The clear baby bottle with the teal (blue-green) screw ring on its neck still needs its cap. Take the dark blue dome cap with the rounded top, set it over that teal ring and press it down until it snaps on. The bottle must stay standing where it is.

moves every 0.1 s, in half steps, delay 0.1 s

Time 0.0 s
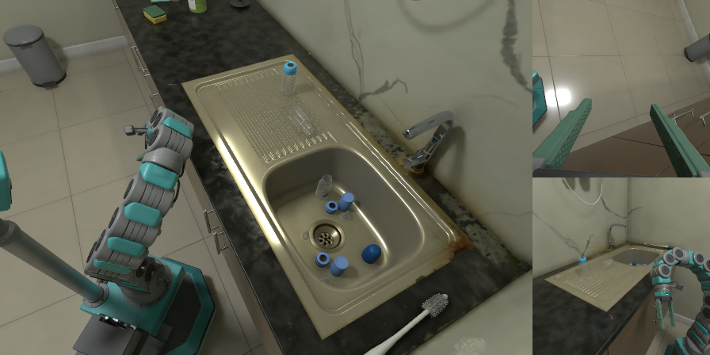C554 R397705424438573528491458590080e436657344

hold
R500494500
R500482500e500482500
R500466500e500464500
R502454499e500456500
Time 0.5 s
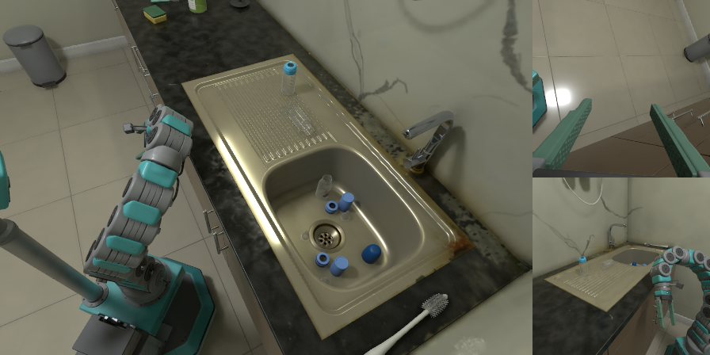C554 R396702424438573528491458590080e436655344

R502450499e498456501
R500454500e498458501
R500458500e500460500
R500458500e502460499
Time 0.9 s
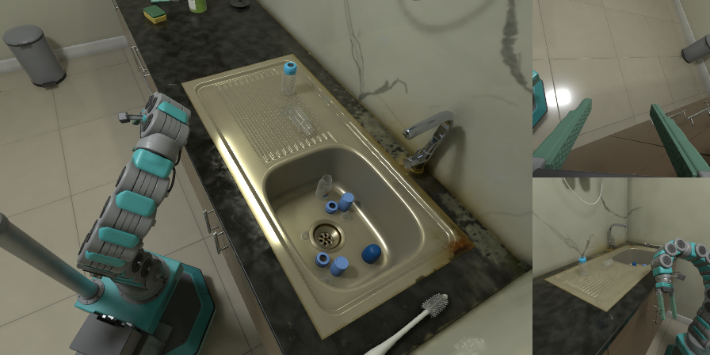C554 R397692424438573528491458590080e436645344

R500462500e502460499
R502472499e504466498
Re502482499
hold
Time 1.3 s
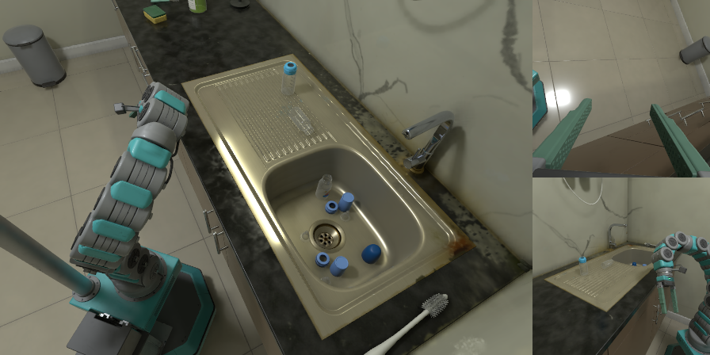C554 R397684424438573528491458590080e436637344

hold
hold
hold
R503490501507498496500
R511480503515496490500
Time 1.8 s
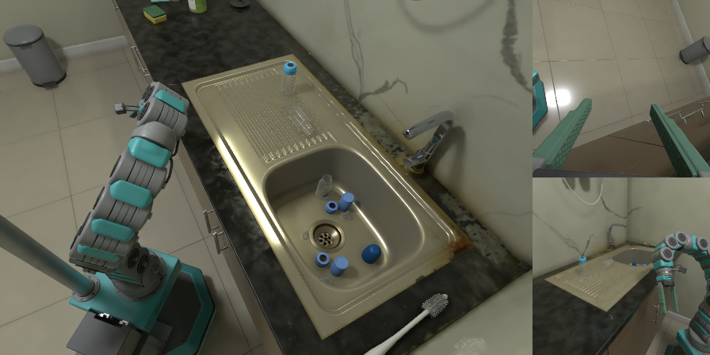C554 R397685424438573528491458590080e436636344

R521466505526492481500
R534454509537486471500
R556442506545480457500
R573432504551474443500
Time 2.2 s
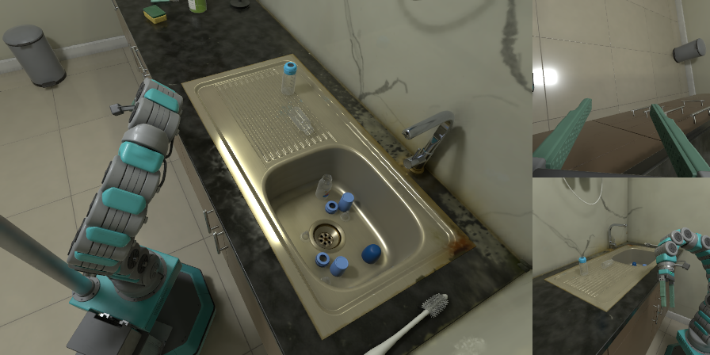C554 R401678425447575538478444580080e434634339

R589434497548470428500
R603440492541470421500
R611450487527468417500
R617460480516466412500
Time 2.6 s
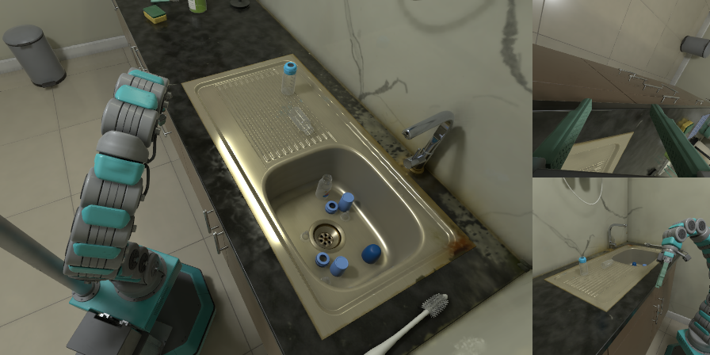C554 R420663425476578558433444549080e429629328

R620468473503464409500
R622474465491466409500
R623480462477466412500
R620484457466466416500e489492513
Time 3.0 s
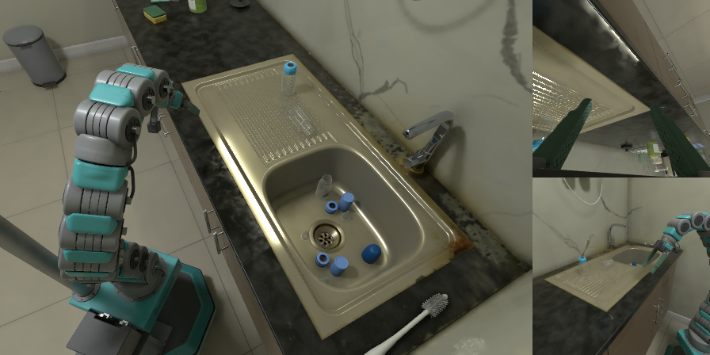C554 R447656419513579559403499523080e424627325

R618490454453466423500e492492523
R617492447443468429500e490492533
R614496447431468437500
R611498444425470445500
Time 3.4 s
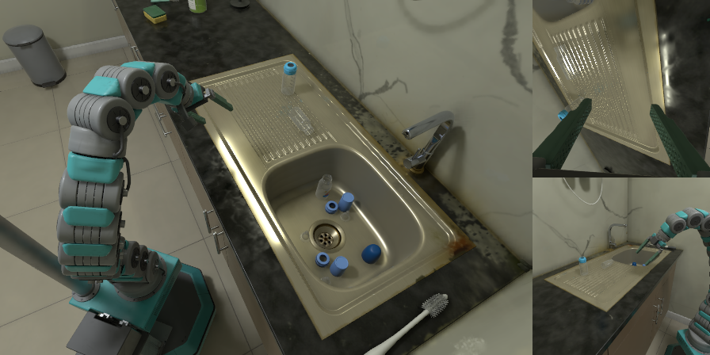C554 R473653408546578542418555487080e423625329

R606500440417472456500
R601500435412474468500
R595502437413476482500
R586504440416480491500
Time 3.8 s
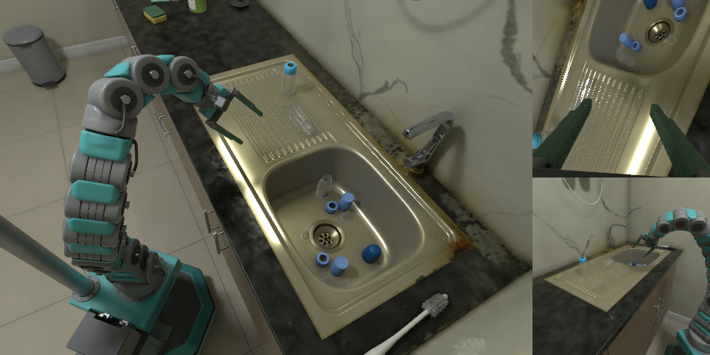C554 R496652396566575508447554435080e424624342

R569504446427484499500
R552504458441488505500e514506568
R537504471459494504500
R522504481475498504500
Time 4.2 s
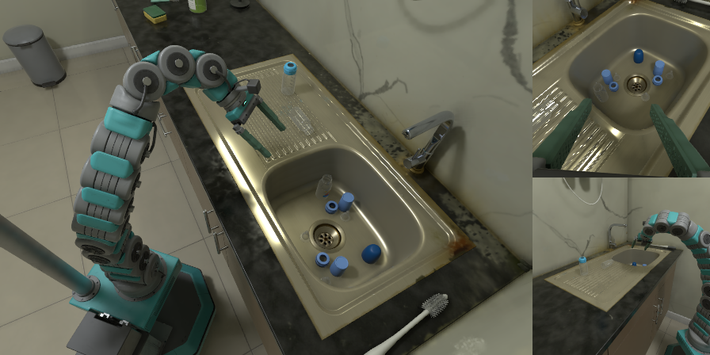C554 R511653384568570478459511410080e428626358

R509500491488498502500
hold
hold
hold
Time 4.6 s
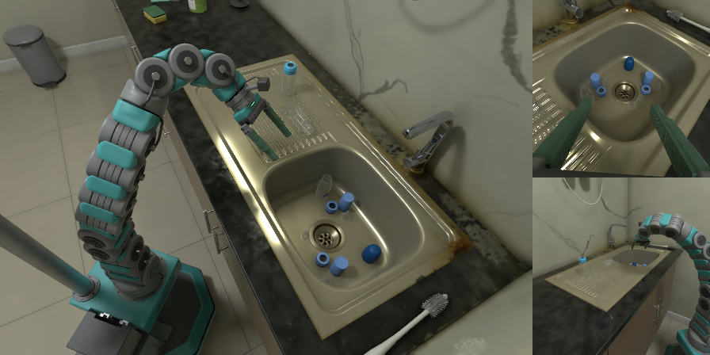C554 R514653382567568471460500408080e429626362

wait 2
R502500499
R504502500
R510504501500498500500
R513506502497498499500
R517508502497498499500e503502510
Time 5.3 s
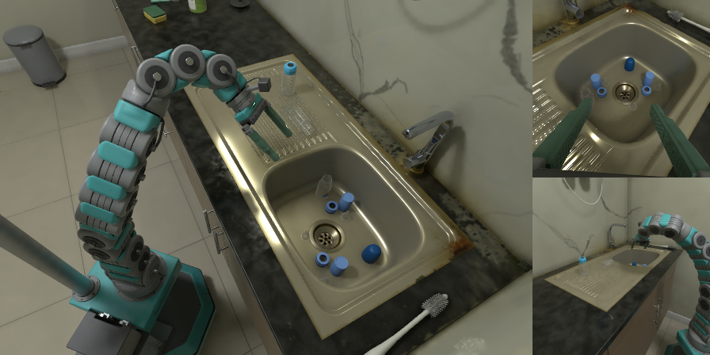C554 R516654382567568471460500408080e430627362

R523510504497496499500e505502509
R526514502497496499500e509504509
R529516503497496499500e513506507
R533520502496494500500e517506507
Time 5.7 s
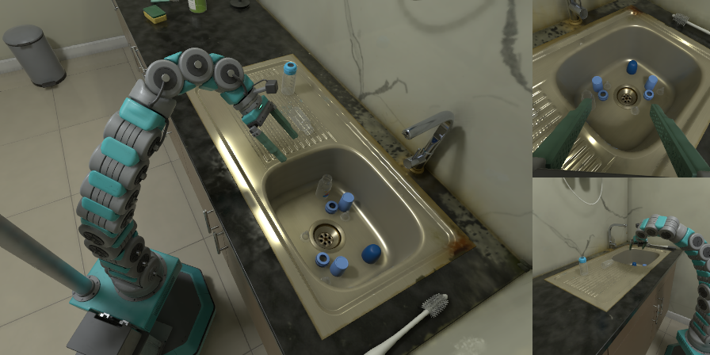C554 R520656383568567470462497407080e431628364

R537526500496494502500e520508507
R542530498496496502500e523510508
R546532497496494502500e525510509
R549536494496494502500e528512505
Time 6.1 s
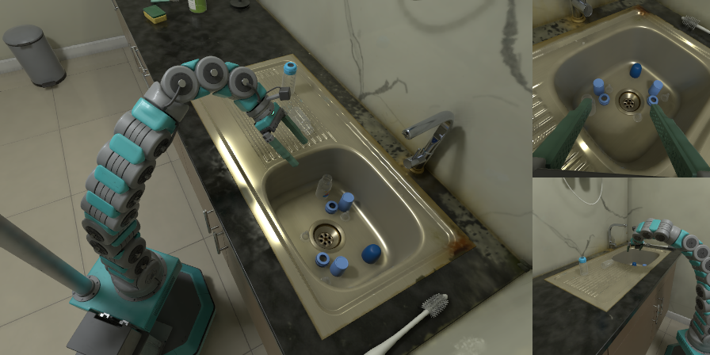C554 R529662383568567471466494406080e436629367

R552538487498496501500e530514502
R555542484499496503500e534516500
R556548478500496504500e537518496
R557550476502496504500e539518492
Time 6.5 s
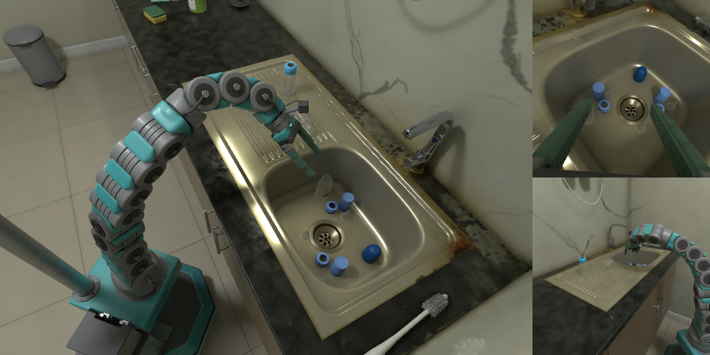C554 R541671381567568471469491405080e443633368

R556550469e540518490
R556550465503498501500e541520487
R553554460502498504500e543520483
R553556455505498504500e544520480
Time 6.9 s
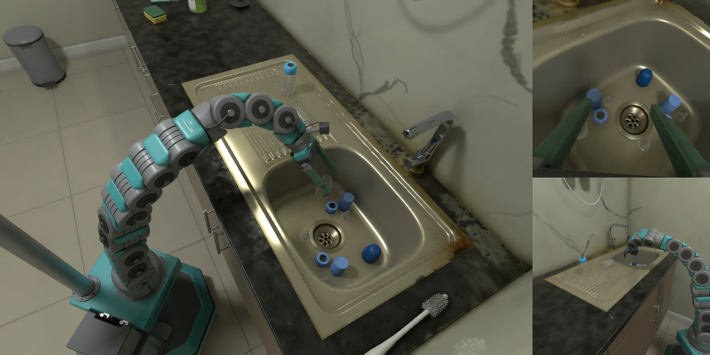C554 R554683375566570473470491405080e453637367

R549556453e542522477
R546552450505500502500e541522475
R541548450505502502500e538520474
R539546447505502502500e536520474
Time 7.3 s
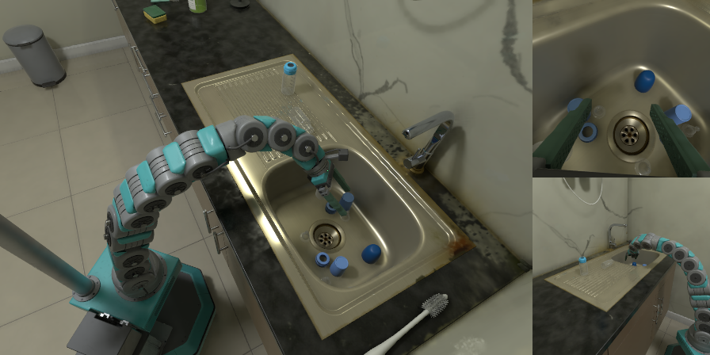C554 R565696365564573475471493405080e463642363

R535546451505502502500
R529542450504504500500
R525534454505502497500
R521528459506502499500e520512478
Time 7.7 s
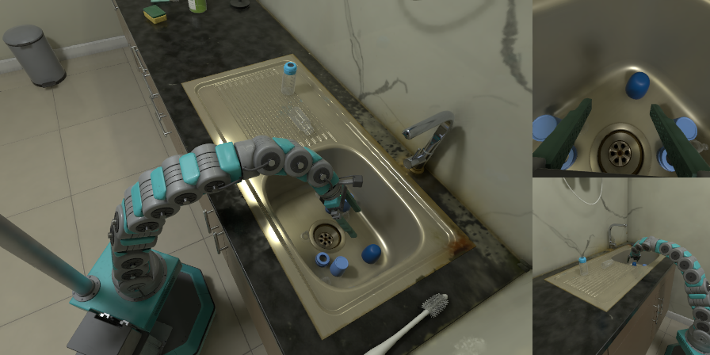C554 R574707354562575476469496405080e471647357

R517524464
R514520467502502499500
R510514476504502498500
R507510483
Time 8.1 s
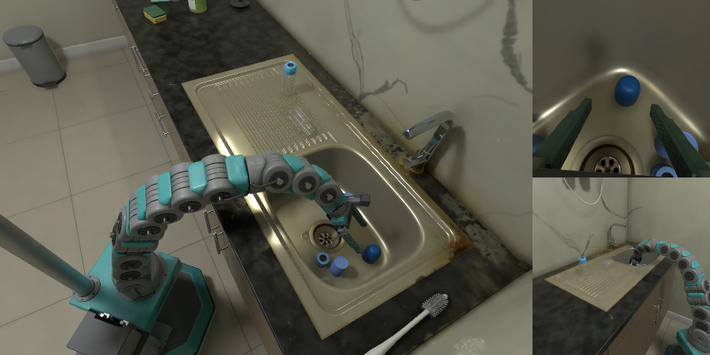C554 R578713345562575478467499406080e475650352

R503506489
hold
hold
R497498499
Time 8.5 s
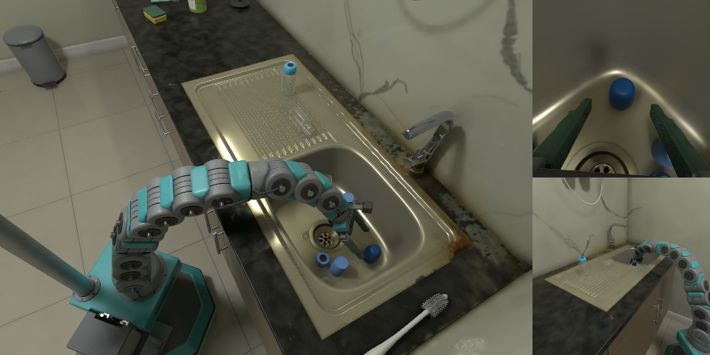C554 R579715343562575478467500406080e476651350

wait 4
R496496500
hold
hold
R500498500
hold
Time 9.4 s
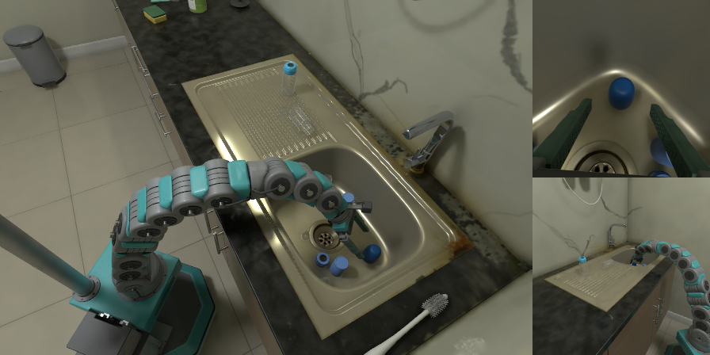C554 R579714343562575478467500406080e476650350

R500500500500500500497
R504504498
R509512495
R517522493
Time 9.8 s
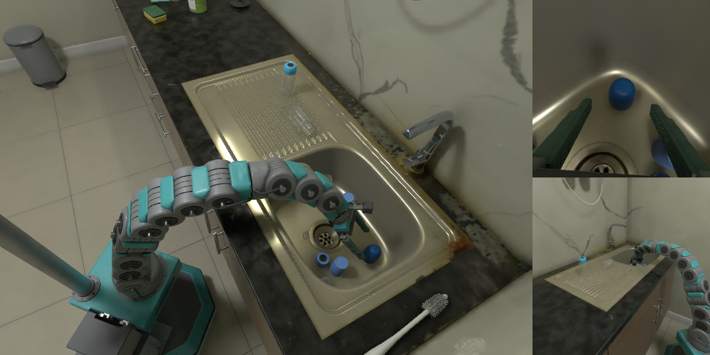C554 R580715343562575478467500406077e477651350

R525530491500500500497
R528534489
R528534489500500500497
R526528490
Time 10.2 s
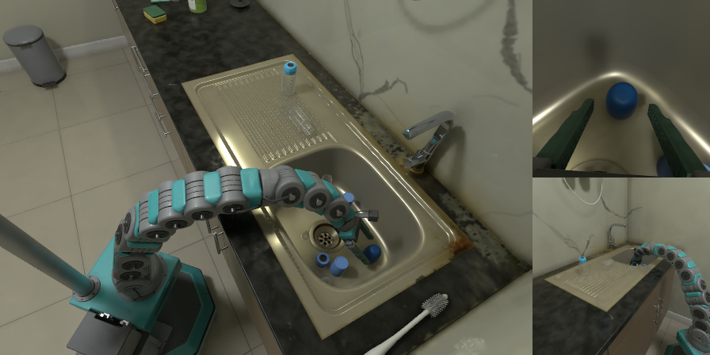C554 R586723340561576478466500406071e482655349

R523524492501500497497
R513518495
R505508497
hold
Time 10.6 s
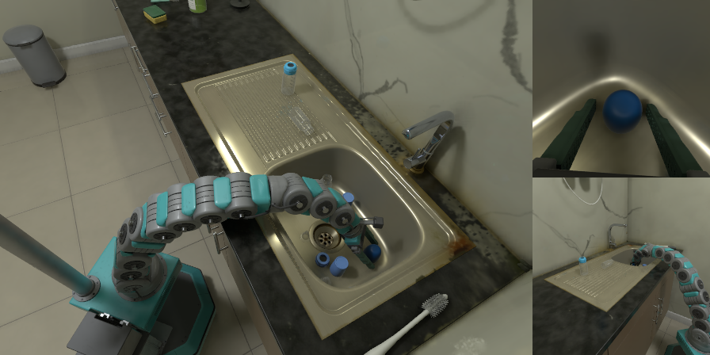C554 R590728339562576478466500406068e487660348

R499498498500500500497
hold
R498498501500500500497
R498498501
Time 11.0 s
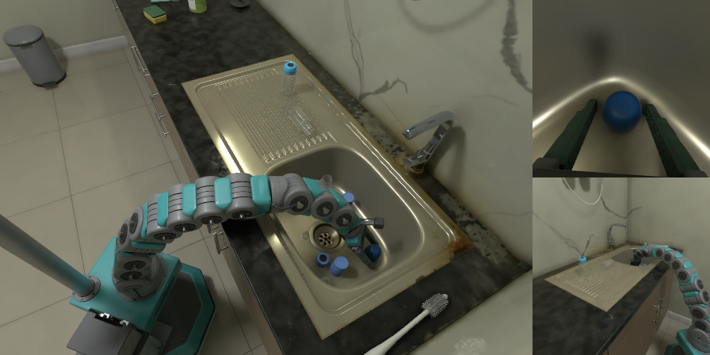C554 R590728339562576478466500406062e488660348

R498498501500500500497
hold
R497498499500500500497
hold
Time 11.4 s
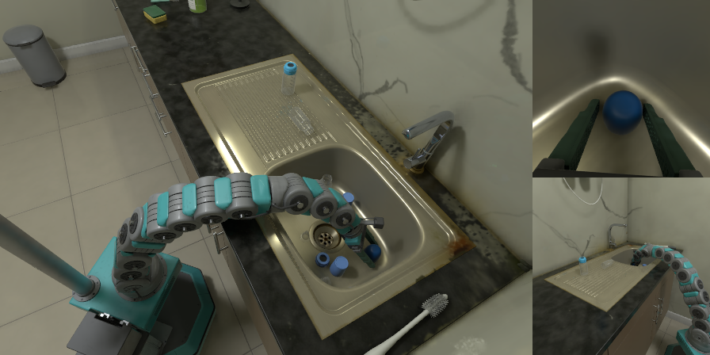C554 R590728339562576478466500406056e488660348

R499498498500500500497
hold
R498498501499500498497
hold
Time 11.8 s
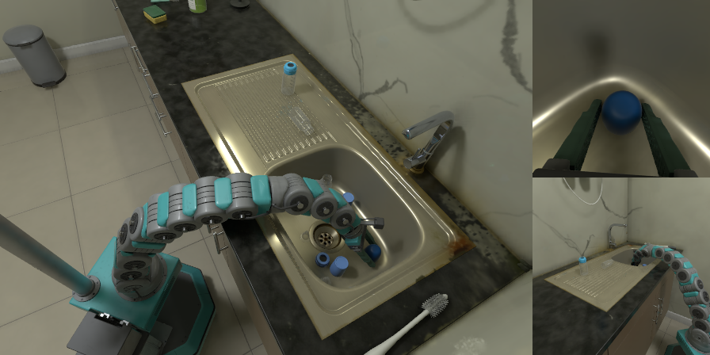C554 R590728339562576478466500406050e488660348

R499498498500500500497
R499498498
R498498501500500500497
hold
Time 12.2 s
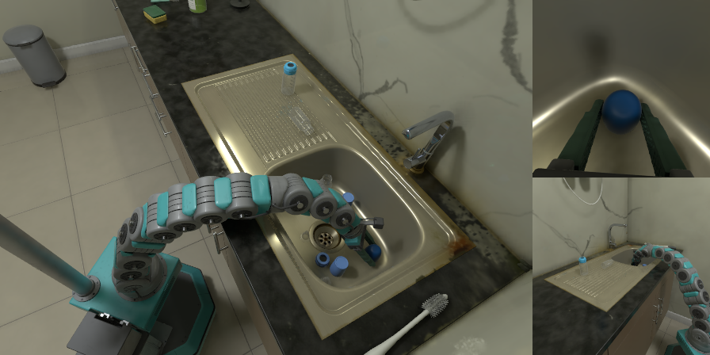C554 R590728339562575478466500406048e488660348

R499498498500500500497
R499498498500500500497
R498498501500500500497
R498498501500500500497
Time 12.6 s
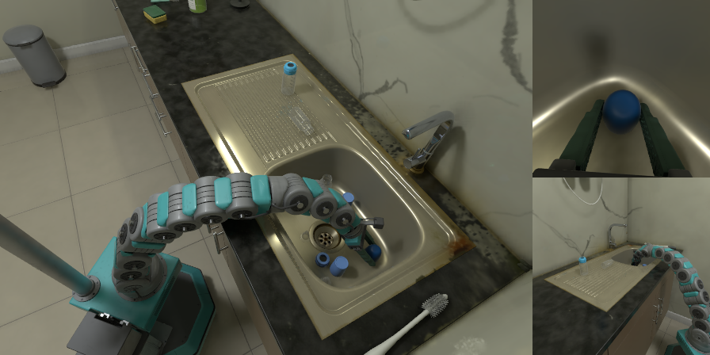C554 R590728339562576478466500406046e488660348

R499498498500500500497
R499498498500500500497
R498498501500500500497
R498496501500500500497
R496490500500500500497
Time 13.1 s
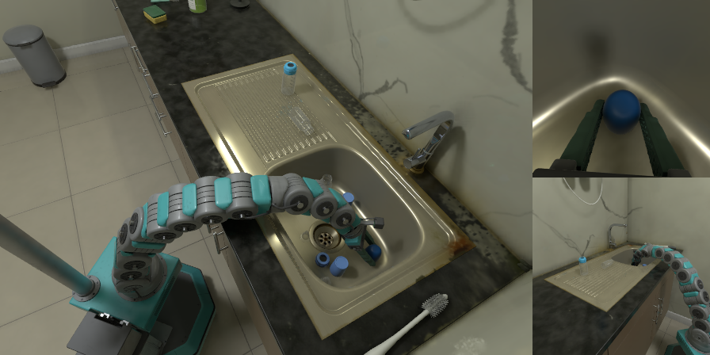C554 R590728339562576478466500406045e488660348

R494480501500500500497
R490460503500500500497
R485442506500500500497
R478424510500500500497
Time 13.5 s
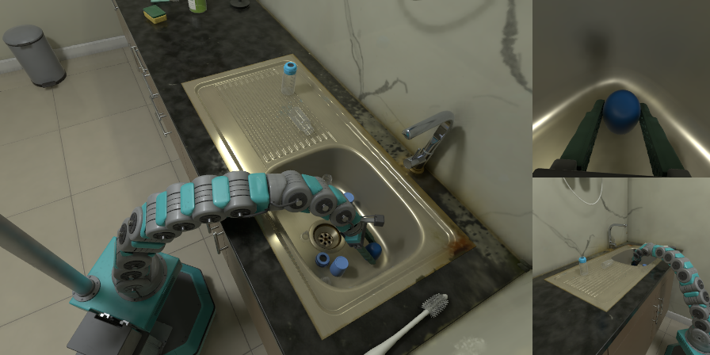C554 R589724339561576478466500406045e486658349

R474410512500500500497
R469400519499498498497
R463400525500496500497
R459398534500494500500
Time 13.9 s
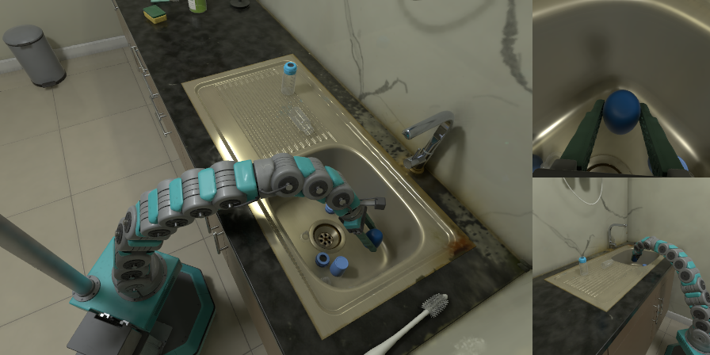C554 R584705342562575478467500406045e479650350

R455400543500492500497
R453410548500490500500
R456416549500488500500
R459432543501490502497
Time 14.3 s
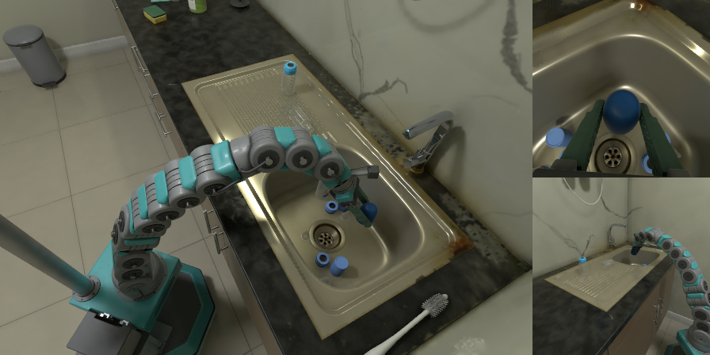C554 R574683351564575482473500404045e470641354

R468446533500494500500
R478462523500496500500
R487476514500496500497
R493490504
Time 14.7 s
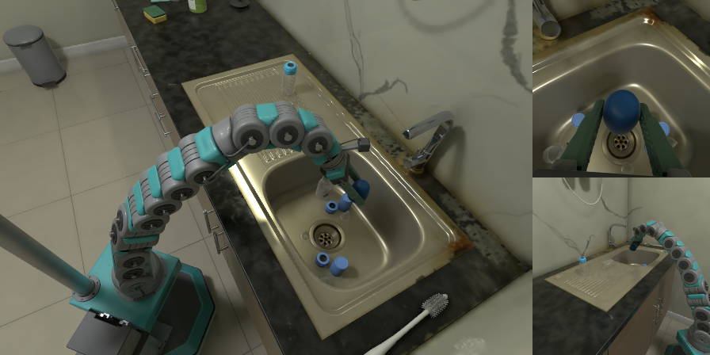C554 R567671359564575486479500402045e465637357

hold
R497498499
hold
R497498499500500500497
R492496507
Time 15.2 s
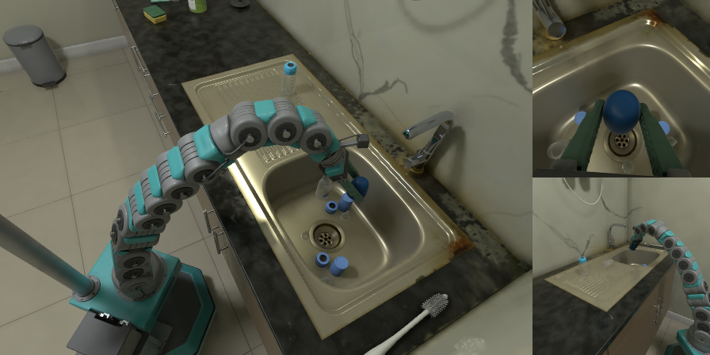C554 R567670360564575487480500402045e465637358

R484496516500498500500
R469496531500492500500
R454494546500490500500
R439490563500486500500
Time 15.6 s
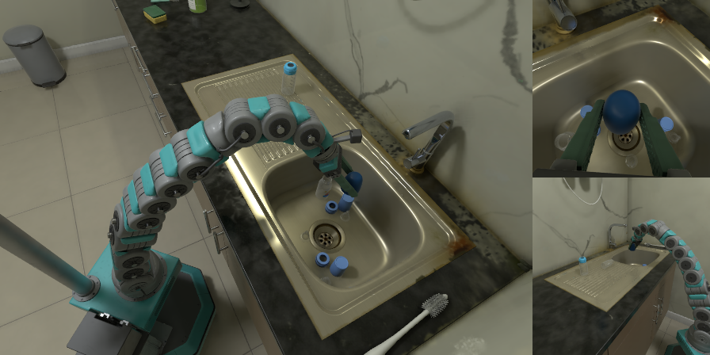C554 R562670365564576489484500401045e462635358

R427492579500482500500
R416490589500482500500
R411492592501482502500e426482527
R413494595501480502500
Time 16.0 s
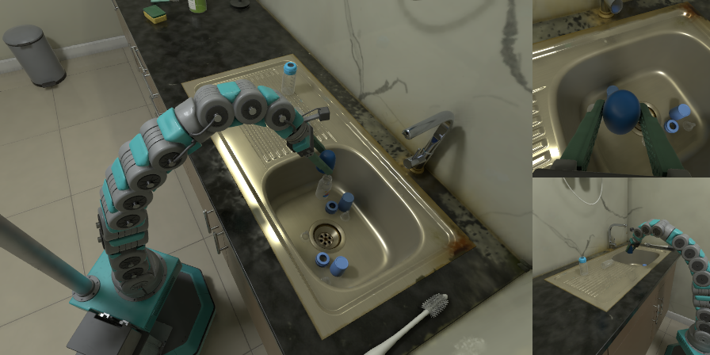C554 R545668383566575497496499400045e447630361

R417494598501478502500
R421498605501476502500
R423498606501476502500
R430498609501476502500
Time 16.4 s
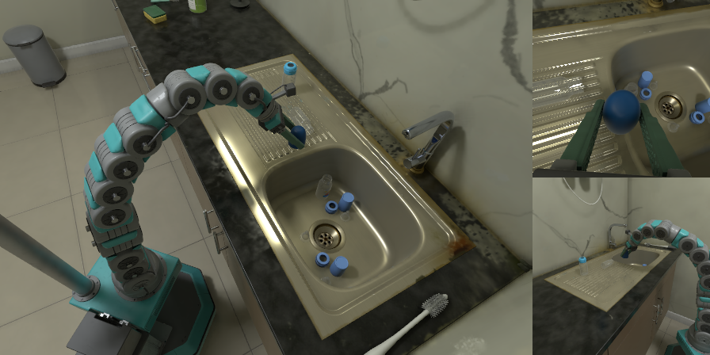C554 R527668405565575508513499401045e432628367

R436502612503476501500
R440506615503476501500
R442506616501474502500
R449508607500476500500
